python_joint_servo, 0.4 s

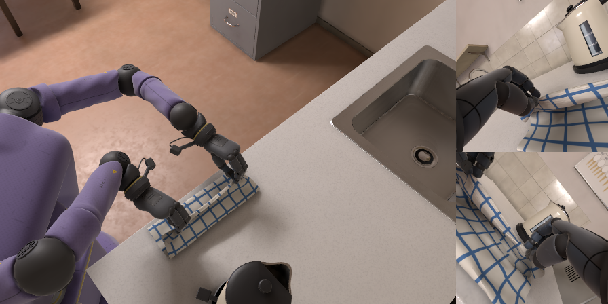R joints 135 -10 -113 93 70 -108 121, 557 0 60, 36 -38 -85, 76 -41 50, 0, tips 17 39 103, 26 50 106, 7 50 106. L joints 84 43 -59 100 52 -40 39, 687 138 69, 42 -44 -79, -77 29 -57, 0, tips 17 -39 103, 26 -48 106, 7 -48 106. Torso joints 192. Camera 683 -332 919, -2 54 -84, 100 6 2
right.servo_j([2.365, -0.179, -1.976, 1.625, 1.230, -1.880, 2.109])
right.gripper.move(0.000)
right.move_thumb(0.017, 0.039, 0.103)
right.move_index(0.026, 0.050, 0.106)
right.move_middle(0.007, 0.050, 0.106)
left.servo_j([1.466, 0.757, -1.024, 1.745, 0.908, -0.697, 0.682])
left.gripper.move(0.000)
left.move_thumb(0.017, -0.039, 0.103)
left.move_index(0.026, -0.048, 0.106)
left.move_middle(0.007, -0.048, 0.106)
torso.move(0.192)

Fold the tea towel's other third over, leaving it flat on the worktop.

right.servo_j([2.292, -0.312, -2.019, 1.606, 1.128, -2.019, 2.139])
right.move_thumb(0.019, 0.057, 0.094)
right.move_index(0.026, 0.033, 0.097)
right.move_middle(0.007, 0.041, 0.102)
left.servo_j([1.187, 0.858, -0.897, 1.842, 0.703, -0.373, 0.769])
left.move_thumb(0.020, -0.057, 0.094)
left.move_index(0.026, -0.032, 0.097)
left.move_middle(0.007, -0.040, 0.102)
